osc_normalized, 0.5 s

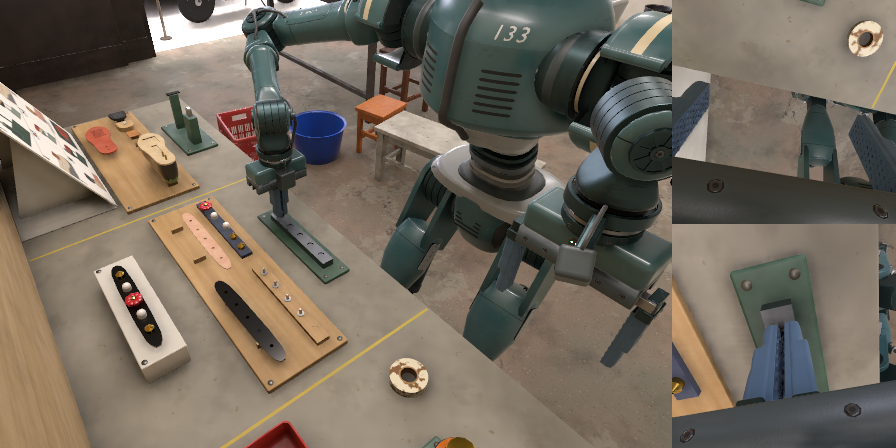R 324 -251 41, 0 -1 -100, -100 1 0, 3. L 329 314 253, 0 0 -100, 0 -100 0, 110. Base. Camera 692 412 617, -47 -61 -64, -79 61 0

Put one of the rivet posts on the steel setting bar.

[0.010, -0.004, -0.032, 0.000, 0.000, 0.000, 0.99, 0.000, 0.000, 0.000, 0.000, 0.000, 0.000, -1.00, 0.000, 0.000, 0.000]
